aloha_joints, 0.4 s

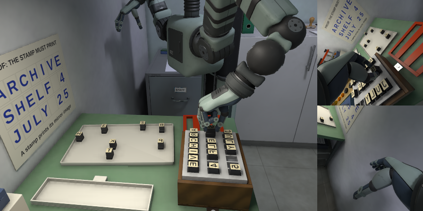R joints 170 41 89 142 80 -41 14, 282 -139 251, 0 0 -100, 100 0 0, 81, tips 13 -10 103, 18 89 104, 3 90 105, -11 90 102. L joints 161 26 -85 110 -69 -36 -70, 266 502 103, 0 2 -100, -88 48 1, 6, tips 14 -27 104, 14 -53 105, 5 -38 53, -9 -36 47. Torso joints 606. Base. Camera 547 906 425, -30 -83 -47, -93 37 -5
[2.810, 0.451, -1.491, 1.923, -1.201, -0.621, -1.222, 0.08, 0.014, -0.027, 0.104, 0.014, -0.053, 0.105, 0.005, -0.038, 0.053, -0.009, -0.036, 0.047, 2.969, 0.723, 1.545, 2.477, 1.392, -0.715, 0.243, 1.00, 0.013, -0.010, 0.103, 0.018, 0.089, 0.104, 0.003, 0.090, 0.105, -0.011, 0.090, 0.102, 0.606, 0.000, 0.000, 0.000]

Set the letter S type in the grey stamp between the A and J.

[2.797, 0.464, -1.486, 1.930, -1.194, -0.604, -1.242, 0.00, 0.014, -0.037, 0.101, 0.015, -0.044, 0.101, 0.005, -0.038, 0.053, -0.009, -0.036, 0.047, 2.969, 0.722, 1.545, 2.476, 1.392, -0.714, 0.243, 1.00, 0.013, -0.010, 0.103, 0.018, 0.089, 0.104, 0.003, 0.090, 0.105, -0.011, 0.090, 0.102, 0.606, 0.000, 0.000, 0.000]
